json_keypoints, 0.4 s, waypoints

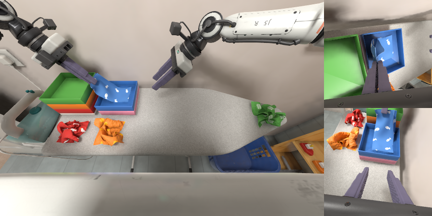R 502 27 1022, 0 65 -76, 100 0 1, 50. L 498 297 1029, -1 -48 -88, -2 -87 48, 3. Base. Head 0 55. Camera 142 1 1340, 57 0 -82, 0 -100 0
{"right": {"points": [501.7, -50.8, 1114.2, 467.2, 26.6, 1022.3, 537.2, 26.6, 1022.7]}, "left": {"points": [498.8, 355.1, 1133.7, 497.6, 287.1, 1034.1, 497.9, 307.0, 1023.2]}, "base": [0.0, 0.0, 0.000], "head": [0.001, 0.959]}

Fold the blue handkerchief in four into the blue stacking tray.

{"right": {"points": [501.4, -65.2, 1109.2, 466.9, 12.2, 1017.4, 536.9, 12.2, 1017.8]}, "left": {"points": [502.5, 317.2, 1140.3, 501.1, 272.2, 1028.6, 501.9, 291.3, 1022.7]}, "base": [0.2, 0.0, 0.000], "head": [-0.001, 0.958]}
